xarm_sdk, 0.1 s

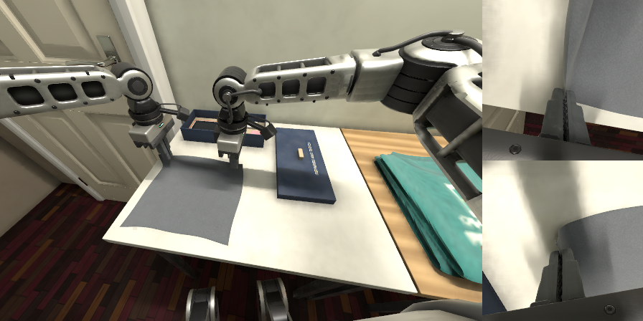R 431 -23 50, 0 0 -100, -96 29 0, 2. L 487 175 49, 1 -1 -100, -96 28 -1, 2. Base. Head -6 46. Camera 120 -9 381, 69 -7 -72, -11 -99 0
right.set_servo_cartesian([430.7, -23.0, 49.5, -179.9, 0.3, -106.9])
right.set_gripper_position(19)
left.set_servo_cartesian([487.5, 174.6, 48.8, -179.3, -0.2, -106.1])
left.set_gripper_position(19)
base.move(0.0, 0.0, 0.0)
head.move(-6.1, 46.0)

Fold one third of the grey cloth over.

right.set_servo_cartesian([400.5, -13.7, 58.5, -180.1, 0.1, -106.9])
right.set_gripper_position(0)
left.set_servo_cartesian([458.2, 182.7, 58.8, -179.6, -0.3, -106.1])
left.set_gripper_position(0)
